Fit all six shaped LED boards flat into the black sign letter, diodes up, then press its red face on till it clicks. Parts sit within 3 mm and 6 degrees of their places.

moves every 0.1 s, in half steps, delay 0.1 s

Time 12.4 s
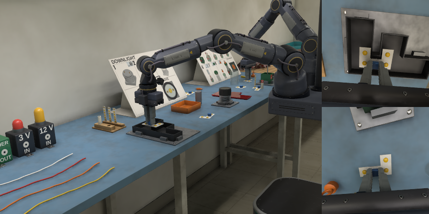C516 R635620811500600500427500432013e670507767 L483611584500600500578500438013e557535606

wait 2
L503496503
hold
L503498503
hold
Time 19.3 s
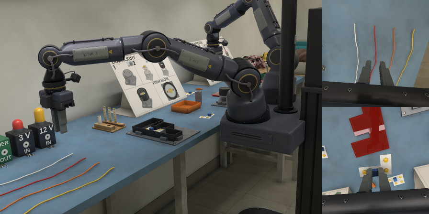C516 R566589733500600500427500432013e608495677 L414589507500600500578500437018e488529528

B501521500
R504500501 B501513500
L504496501500500500500
hold
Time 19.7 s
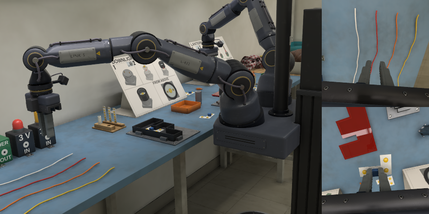C516 R560589727500600500427500432013e604495672 L408589501500600500578500437018e484529523

hold
hold
hold
hold
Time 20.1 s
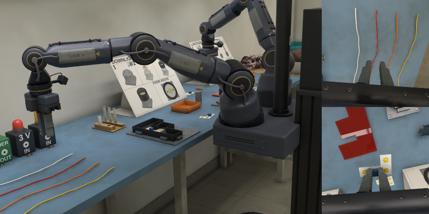C516 R560589727500600500427500432013e604495672 L408589502500600500578500437018e483530523

hold
R490502475500484500500
R478504446500466500500
R468504421500448500500
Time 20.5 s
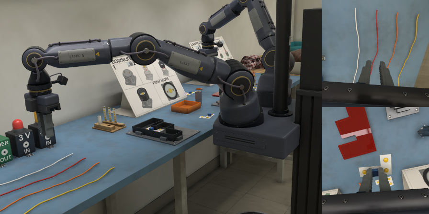C516 R559589723500600500432500426013e604494670 L408589502500600500578500437018e484530523

R461506408500438500500
R458508403500436500500
R456508398499434502500
R456508398498434501500
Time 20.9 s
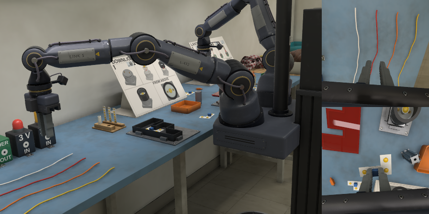C516 R550591704500600501471501404013e605490666 L408589501500600500578500437018e484530523

R456508398498434499500
R457508401500436500500
R458508403500436500500
R459506401500436500500
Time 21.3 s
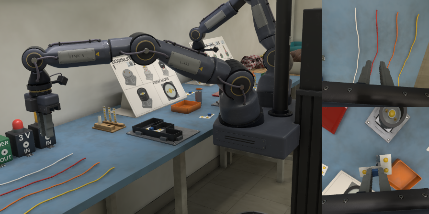C516 R540593682500600500521500402013e602490663 L408589501500600500578500437018e484530523

R457506401498436501500
R457508401498434501500
R456508403500436500500
R458508403500436500500
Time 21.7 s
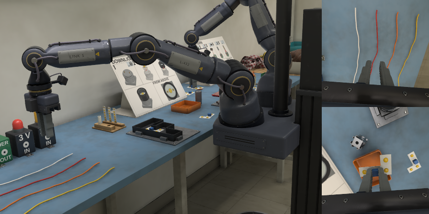C516 R531595660500600500564500423013e594491660 L408589501500600500578500437018e484529523

R457508401499434502500
R457508401499436502500
R456506398498434499500
R457506399498434499500
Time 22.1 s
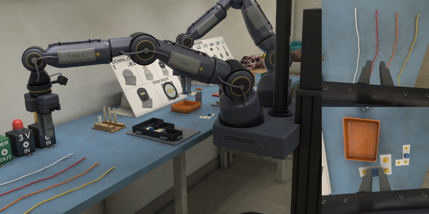C516 R521597638500600500593500463013e582494656 L408589501500600500578500437018e484529523

R459508401499436502500
R457508401499436502500
R456508398499434502500
R457508401500434500500
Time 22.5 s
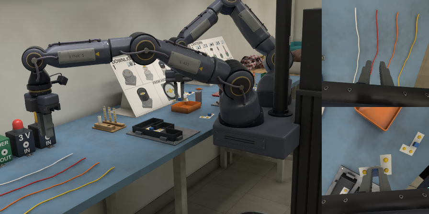C516 R512599617500600500599500511013e569501649 L408589501500600500578500437018e484529523

R457508401500434500500
R457508401498434501500
R458512403498436501500
R464526413499444502500
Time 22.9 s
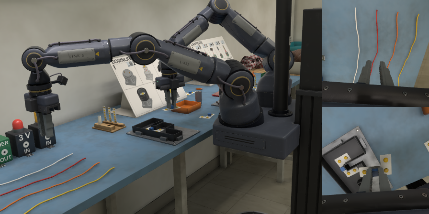C516 R503601595501600500582500557013e556510639 L408589501500600500578500437018e484529523

R470542427499454502500
R484544460499474502500
R494538484499488502500
R501520498
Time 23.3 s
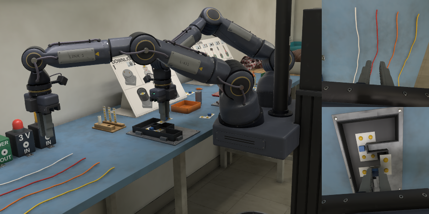C516 R497609582501600500563500578013e549519631 L408589501500600500578500437018e484529523

hold
hold
R501498502
hold
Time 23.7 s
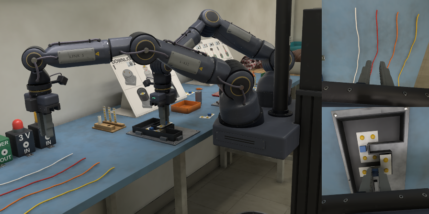C516 R497611582500600500562500578013e549519631 L408589501500600500578500437018e484529523

R502500501500502500500
R504502501
R504506501
R502508501
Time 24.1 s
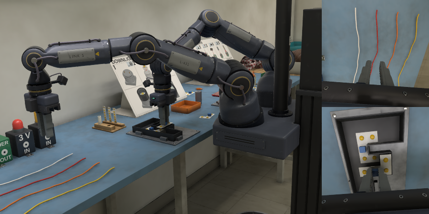C516 R497612583500600500563500578013e549519631 L408589501500600500578500437018e484529523

R502510501
R502510499
R502510499
R502510501
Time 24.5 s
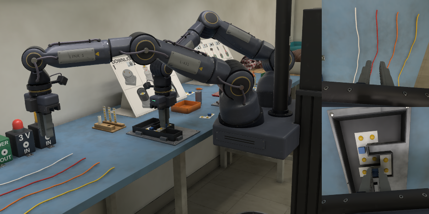C516 R497614582500600500563500577013e548521631 L408589501500600500578500437018e484529523

R502508501
R504510501
R504510501
R502508501
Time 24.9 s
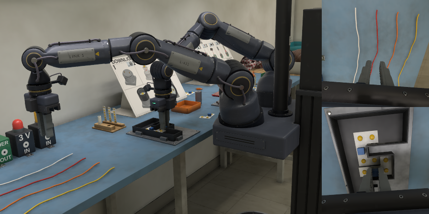C516 R497617582500600500563500578013e547522631 L408589501500600500578500437018e484529523

R502506501
hold
R502500501
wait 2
R502500501500500500510
R502500501500500500505
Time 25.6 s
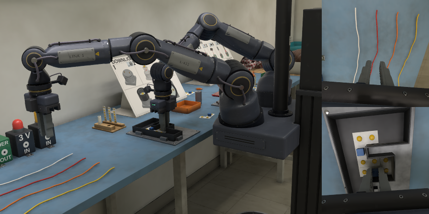C516 R497618583500600500563500577013e547522631 L408589501500600500578500437018e484529523

hold
hold
hold
hold
R504482501
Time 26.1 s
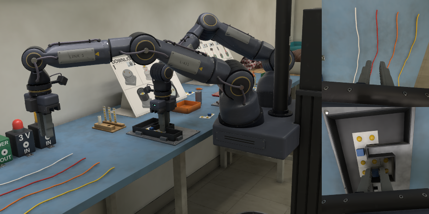C516 R497618583500600500563500577018e547522631 L408589501500600500578500437018e484529523

R502458501
R505438512500506500500
R510430530500518500500
R517442557500532500500
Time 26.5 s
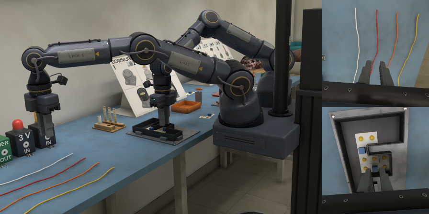C516 R497609584500600500566500575018e551516633 L408589501500600500578500437018e484529523

R525470584500544500500
R529492599500552500506
R529496606500558500500
R530498602500556500500
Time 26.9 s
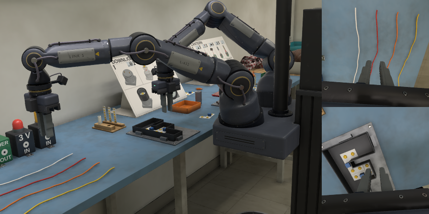C516 R502603603500600500588500548018e560508645 L408589502500600500578500437018e484529523

R529498604501556498500
R529498604501556498500
R529498606500556500500
R529500604500556500500
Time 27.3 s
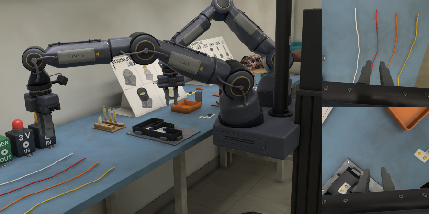C516 R507603625500600500600500508024e569503654 L408589501500600500578500437018e484529523

R529500606500556500500
R527498603500556500500
R529498604500556500500
R529498604500556500500
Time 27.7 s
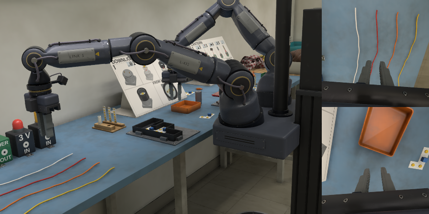C516 R512603648500600499594500466024e578500662 L408589502500600500578500437018e484529523

R529498606502556501500
R529498606502556501500
R529500604501556498500
R529500604500556500500
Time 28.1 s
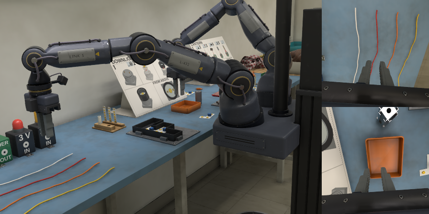C516 R518603670500600500572500431024e584500667 L408589501500600500578500437018e484529523

R529498606500558500500
R529498604500556500500
R528500601500556500500
R529500604502556501500
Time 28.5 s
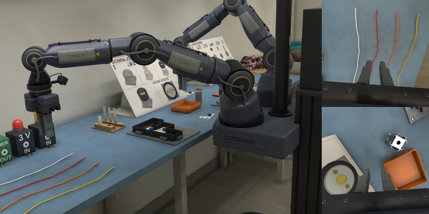C516 R523603693500600499537499407024e586502672 L408589502500600500578500437018e484529523

R529498604502556501500
R529498604500556500500
R528500601500556500500
R528500601500554500500
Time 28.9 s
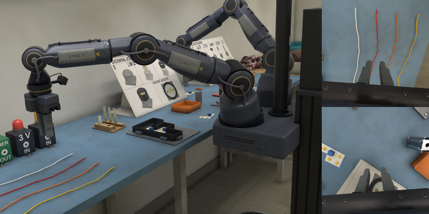C516 R529603716500600499494499400024e587508678 L408589501500600500578500437018e484529523

R529500604500554500500
R527510599502552501500
R524526586502546501500
R518536561502534501500
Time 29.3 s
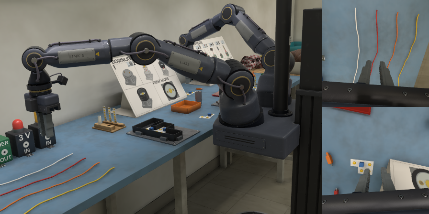C516 R534604737500600500457500410024e584518686 L408589502500600500578500437018e484529523

R512540532500518500500
R504530509500506500500
R502514501
hold
